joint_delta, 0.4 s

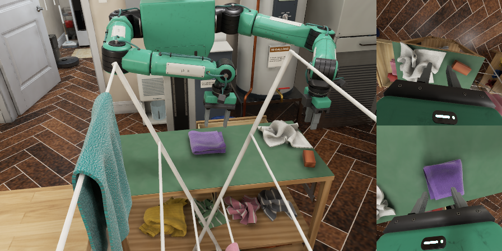R joints 88 1 -98 84 87 -90 85, 540 98 937, 1 -14 -99, -2 -99 14, 61. L joints 71 60 -72 90 -98 95 117, 606 437 946, -5 0 -100, 100 -2 -5, 38. Torso joints 650. Base. Camera 1498 -81 1531, -85 7 -53, 10 99 -4

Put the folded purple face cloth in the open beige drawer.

R488567515563486539497497 B500500500
